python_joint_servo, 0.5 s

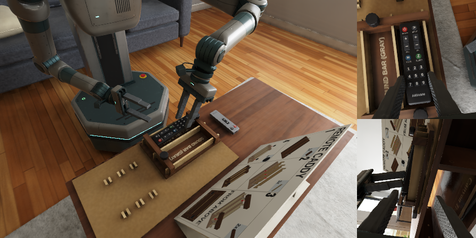R joints -34 7 -22 121 -165 -3 67, 407 -49 451, 93 37 0, 0 -1 -100, 69. L joints 77 29 -91 104 -98 68 -16, 564 15 503, 0 -32 -95, -100 1 0, 44. Torso joints 358. Camera 915 -307 1014, -52 44 -73, 62 79 3
right.servo_j([-0.586, 0.120, -0.392, 2.113, -2.871, -0.045, 1.174])
right.gripper.move(0.069)
left.servo_j([1.336, 0.498, -1.586, 1.814, -1.717, 1.179, -0.271])
left.gripper.move(0.044)
torso.move(0.358)

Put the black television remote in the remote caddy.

right.servo_j([-0.586, 0.120, -0.393, 2.112, -2.871, -0.046, 1.174])
left.servo_j([1.317, 0.497, -1.594, 1.803, -1.736, 1.163, -0.279])
left.gripper.move(0.034)
